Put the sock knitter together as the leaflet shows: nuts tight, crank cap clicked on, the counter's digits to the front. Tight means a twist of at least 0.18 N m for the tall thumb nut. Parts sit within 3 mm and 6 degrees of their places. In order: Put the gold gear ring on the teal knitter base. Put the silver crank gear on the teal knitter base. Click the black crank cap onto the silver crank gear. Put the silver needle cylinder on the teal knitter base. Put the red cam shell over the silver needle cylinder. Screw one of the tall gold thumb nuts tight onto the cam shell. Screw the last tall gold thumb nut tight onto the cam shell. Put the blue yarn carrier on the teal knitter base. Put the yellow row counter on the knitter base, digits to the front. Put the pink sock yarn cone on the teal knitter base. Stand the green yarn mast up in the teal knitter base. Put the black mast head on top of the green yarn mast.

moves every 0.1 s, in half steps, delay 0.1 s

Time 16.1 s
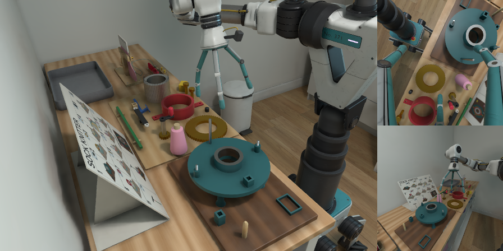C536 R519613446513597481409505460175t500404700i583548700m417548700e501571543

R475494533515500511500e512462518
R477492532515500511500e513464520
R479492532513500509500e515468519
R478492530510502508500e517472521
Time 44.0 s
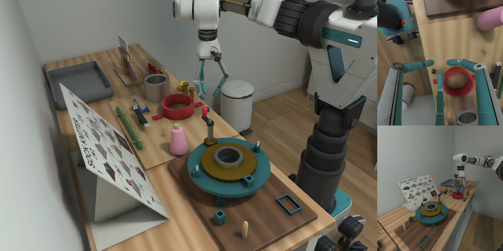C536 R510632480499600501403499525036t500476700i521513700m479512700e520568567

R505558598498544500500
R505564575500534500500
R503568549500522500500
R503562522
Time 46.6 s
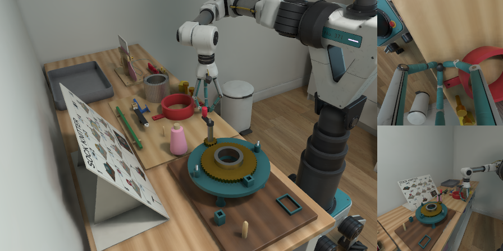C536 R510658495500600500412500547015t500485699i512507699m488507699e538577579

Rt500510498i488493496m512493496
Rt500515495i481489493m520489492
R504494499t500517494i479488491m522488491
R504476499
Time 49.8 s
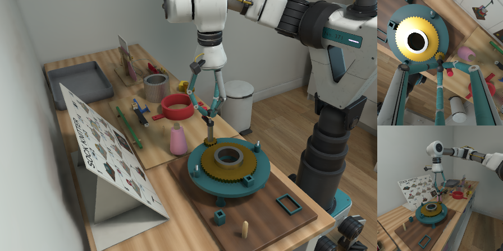C536 R509613421500600500447499585011t500489698i510507699m489507699e493543508

R501504498503500495500
R501510496504500493500
R501514496
R501514498503500497500
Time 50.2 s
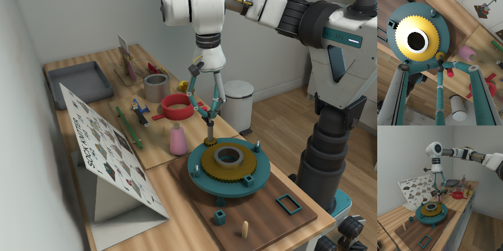C536 R509615421503600502447500585011t500489698i510507699m489507699e493544506

R502512500
R502512500
R502514500
R504518499
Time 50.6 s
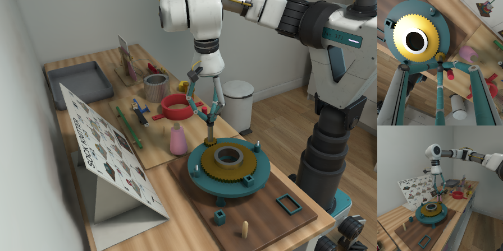C536 R509618421503600503447499585011t500489698i510507699m489507699e492546506

R504518499
R504518499
R502512500
hold
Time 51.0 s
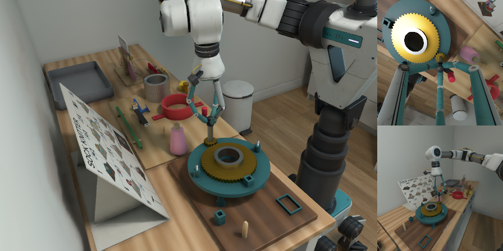C536 R509620421503600503447499585011t500489698i510507699m489507699e492547506

hold
R502504500t499513496i480490492m524488489
R502500500
R502496500
R502494500
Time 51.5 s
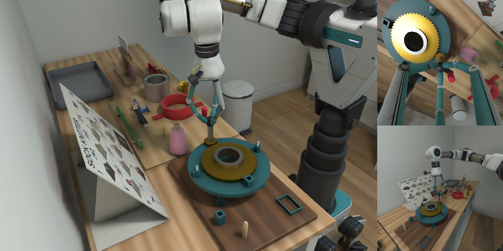C536 R509619421503600503447499585011t500489698i510507699m489507699e492547506

R502494500
R504494499
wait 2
Rt499507498i490495496m513494495
Rt500499500i499500500m500499500
Ri501500500m499500500
Rt500498500i501501500m499501500
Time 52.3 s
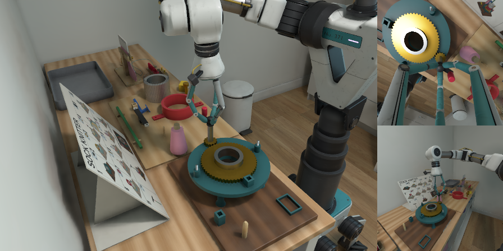C536 R509619421503600503447499585015t500487699i512508699m487508700e492546506

R502496500t500498500i501501500m499501500
Rt500497500i502501500m498501500
Rt500492500i507503499m493504499
Rt500486501i512506500m489506500
Rt500483501i515508501m486508500
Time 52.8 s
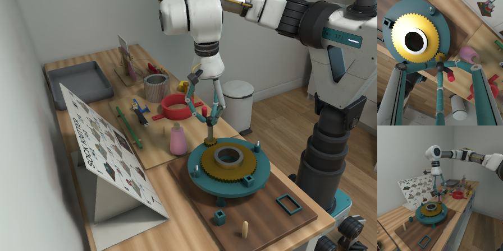C536 R509619421503600503447499585032t500478699i519511699m480512699e492546506

Rt500482500i516509500m485509500
Rt500482500i516509500m484509500
Rt500483500i516509500m484509500
Rt500483500i516509500m484509500
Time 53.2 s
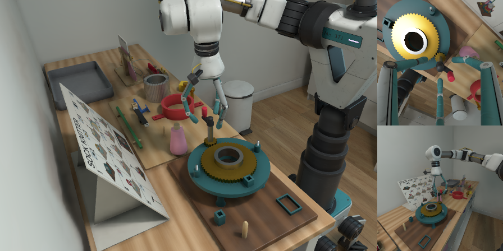C536 R509619421503600503447499585078t500454700i539523700m461523700e492546506

Rt500483500i516508500m485509500
Rt500483500i515508500m485509500
Rt500487500i512507500m488507500
hold
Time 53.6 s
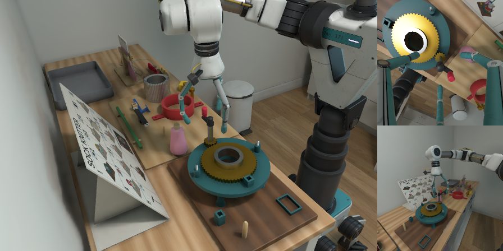C536 R509619421503600503447499585122t500432700i558533700m442534700e492546506

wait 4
R504496499
R504486499
R501468498
R501446498
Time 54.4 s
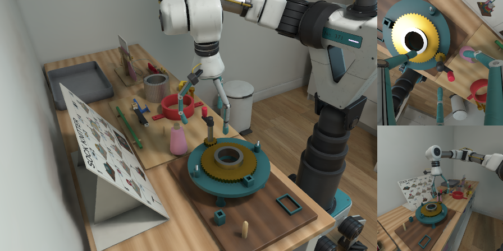C536 R509618421503600503447499585128t500430700i561535700m439535700e492546506

R501428498e509470504
R495424515500504500500e513470520
R482430543500512500500e516478550
R467454578500520500500
